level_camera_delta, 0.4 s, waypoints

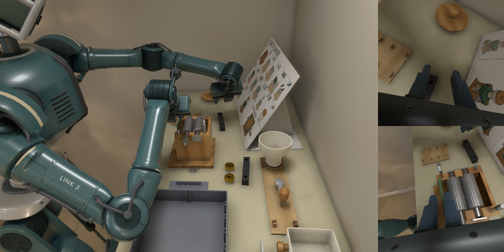R -74 447 803, 8 70 71, 99 0 -11, 12. L 88 537 1061, -13 77 62, 98 -1 22, 36. Base. Camera 618, -4 52 85, 100 8 0

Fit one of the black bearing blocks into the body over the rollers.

R500500500 L492497429489524499500 B500500500
